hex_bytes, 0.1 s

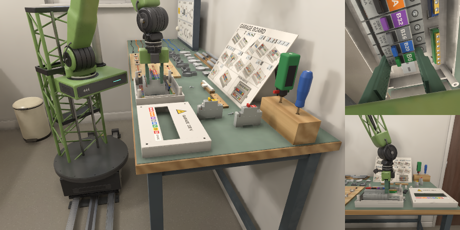R -73 318 933, 0 100 0, 99 0 17, 44. Base. Camera 377, 0 45 90, 100 0 0

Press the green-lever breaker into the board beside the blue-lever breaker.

8008007E0800800800A6B800800800
